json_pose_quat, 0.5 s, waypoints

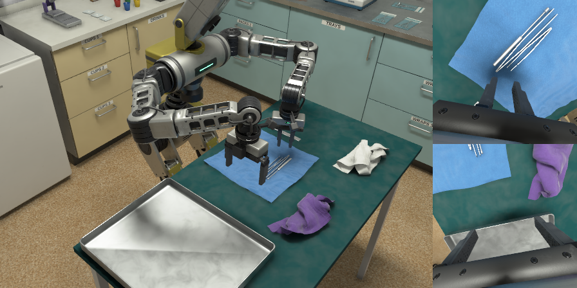R 494 -271 182, 0 0 -100, 100 -2 0, 110. L 435 57 59, -1 0 -100, -87 -50 0, 30. Base. Camera 1016 -1039 1003, -50 61 -62, 77 64 1
{"right": {"position": [0.494, -0.271, 0.182], "rotation": [0.001, -0.713, -0.701, 0.001], "gripper": 0.110}, "left": {"position": [0.435, 0.057, 0.059], "rotation": [0.001, 0.866, -0.501, -0.003], "gripper": 0.030}, "base": [0.000, 0.000, 0.000]}

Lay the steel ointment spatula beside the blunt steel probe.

{"left": {"position": [0.405, 0.113, 0.058], "rotation": [0.001, 0.963, -0.269, -0.003], "gripper": 0.033}}
